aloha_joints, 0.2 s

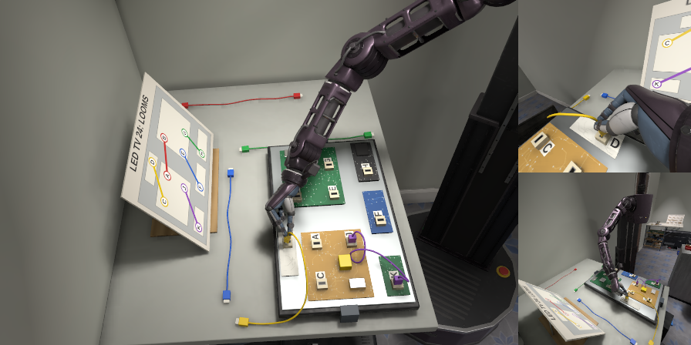R joints 23 49 -50 53 14 10 112, 538 -380 99, 51 58 -64, 76 -65 0, 0, tips 13 31 106, 14 43 105, 5 38 53, -9 36 47, -18 35 43. Torso joints 872. Base. Camera 1019 -71 1040, -50 -38 -78, -55 83 -6
[0.394, 0.859, -0.876, 0.919, 0.252, 0.170, 1.951, 0.00, 0.013, 0.031, 0.106, 0.014, 0.043, 0.105, 0.005, 0.038, 0.053, -0.009, 0.036, 0.047, -0.018, 0.035, 0.043, 0.872, 0.000, 0.000, 0.000]

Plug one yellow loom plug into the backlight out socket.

[0.276, 0.800, -0.638, 1.009, 0.242, 0.010, 1.847, 0.00, 0.014, 0.051, 0.098, 0.017, 0.026, 0.098, 0.005, 0.038, 0.053, -0.008, 0.036, 0.047, -0.018, 0.035, 0.043, 0.871, 0.000, 0.000, 0.000]
